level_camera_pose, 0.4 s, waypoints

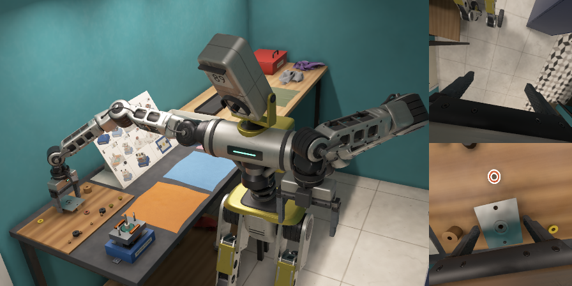R -632 938 1327, 0 100 0, -41 0 -91, 94. L 171 635 763, 0 100 0, 89 0 -46, 110. Base. Camera 970, -3 47 88, 100 7 0
R342735582500600500459500409094 L543659441500600500589500454110 B500500500

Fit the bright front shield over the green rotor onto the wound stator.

R342735582500600500459500409086
